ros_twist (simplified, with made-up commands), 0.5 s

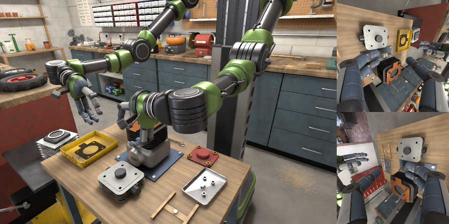R 720 -161 263, 2 67 -74, -2 -74 -67, 54, tips 0 -36 145, 12 35 147, -12 35 146. L 726 10 265, -2 -67 -74, -2 -74 67, 58, tips 0 38 145, 12 -37 147, -12 -37 146. Base. Camera 1027 395 549, -70 -56 -44, -61 79 -4

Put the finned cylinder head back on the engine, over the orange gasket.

right_twist: {linear: {x: 0.000, y: 0.002, z: -0.097}, angular: {x: 0.00, y: 0.00, z: 0.00}}
right_gripper: {position: 0.054}
right_thumb: {thumb_x: 0.000, thumb_y: 0.000, thumb_z: 0.000}
right_index: {index_x: 0.000, index_y: 0.000, index_z: 0.000}
right_middle: {middle_x: 0.000, middle_y: 0.000, middle_z: 0.000}
left_twist: {linear: {x: 0.001, y: 0.000, z: -0.097}, angular: {x: 0.00, y: 0.00, z: 0.00}}
left_gripper: {position: 0.058}
left_thumb: {thumb_x: 0.000, thumb_y: 0.000, thumb_z: 0.000}
left_index: {index_x: 0.000, index_y: 0.000, index_z: 0.000}
left_middle: {middle_x: 0.000, middle_y: 0.000, middle_z: 0.000}
cmd_vel: {linear: {x: 0.000, y: 0.000}, angular: {z: 0.000}}
